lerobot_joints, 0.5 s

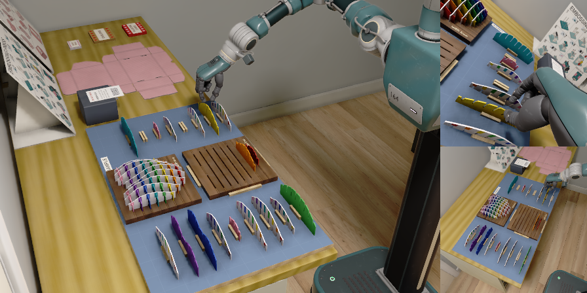R joints 29 99 -47 110 69 -31 32, 474 -444 106, 10 0 -100, 99 -5 10, 4, tips 15 33 124, 15 61 126, 6 44 74, -10 40 66, -22 39 60. Torso joints 658. Camera 956 889 947, -29 -75 -59, -93 37 -1
{"j1.pos": 28.9, "j2.pos": 99.3, "j3.pos": -47.4, "j4.pos": 110.2, "j5.pos": 68.9, "j6.pos": -31.0, "j7.pos": 32.4, "grip.pos": 4, "thumb_x.pos": 14.7, "thumb_y.pos": 33.1, "thumb_z.pos": 124.1, "index_x.pos": 15.5, "index_y.pos": 60.6, "index_z.pos": 125.6, "middle_x.pos": 5.8, "middle_y.pos": 43.7, "middle_z.pos": 74.3, "ring_x.pos": -10.0, "ring_y.pos": 40.3, "ring_z.pos": 66.3, "little_x.pos": -21.5, "little_y.pos": 38.7, "little_z.pos": 59.5, "t1.pos": 657.7}

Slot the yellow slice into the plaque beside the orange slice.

{"j1.pos": 27.7, "j2.pos": 97.4, "j3.pos": -49.5, "j4.pos": 109.0, "j5.pos": 64.4, "j6.pos": -28.6, "j7.pos": 35.1, "grip.pos": 0, "thumb_x.pos": 14.7, "thumb_y.pos": 37.1, "thumb_z.pos": 124.1, "index_x.pos": 15.5, "index_y.pos": 55.6, "index_z.pos": 125.6, "middle_x.pos": 5.7, "middle_y.pos": 43.8, "middle_z.pos": 74.3, "ring_x.pos": -10.1, "ring_y.pos": 40.2, "ring_z.pos": 65.9, "little_x.pos": -21.1, "little_y.pos": 39.2, "little_z.pos": 59.2, "t1.pos": 657.7}
